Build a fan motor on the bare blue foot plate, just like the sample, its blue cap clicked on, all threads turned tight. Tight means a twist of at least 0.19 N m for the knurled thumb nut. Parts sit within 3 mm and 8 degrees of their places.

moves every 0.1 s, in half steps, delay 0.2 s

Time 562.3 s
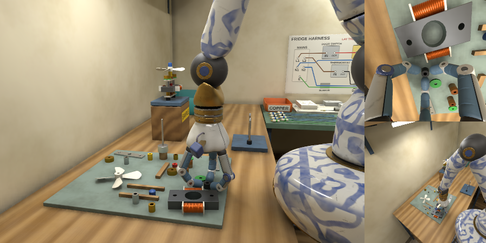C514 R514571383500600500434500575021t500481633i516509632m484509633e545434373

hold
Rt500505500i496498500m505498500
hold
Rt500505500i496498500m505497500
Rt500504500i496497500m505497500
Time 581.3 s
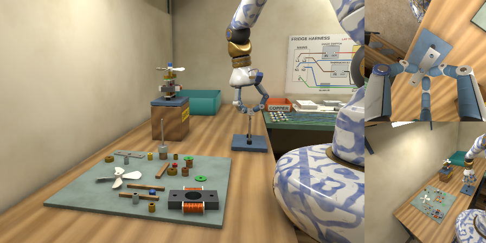C514 R554547461516599496404517523021t500476633i513509630m487509630e566434403

R500510500
R500510500
R499512499
R500510500
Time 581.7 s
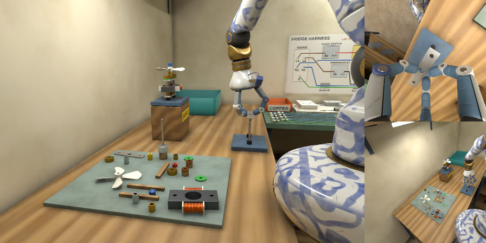C514 R554549461516599496404516523021t500476633i513509630m487509630e565435404

R500510500
hold
hold
hold
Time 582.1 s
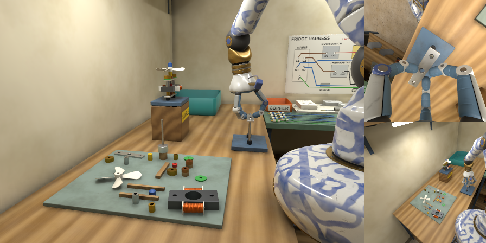C514 R553552461516599496404516523021t500476633i513509630m487509630e564436405

R500512500
R500526500
R500536500
R500542500
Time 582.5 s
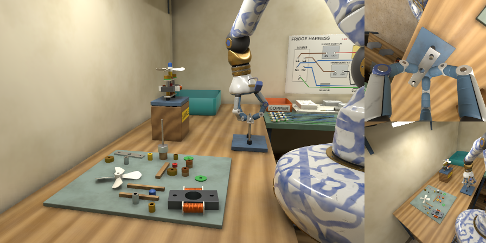C514 R553554461516599496404516523021t500476633i513509630m487509630e564436406

R500546500
R500544500
R500532500500500500500
R500520500
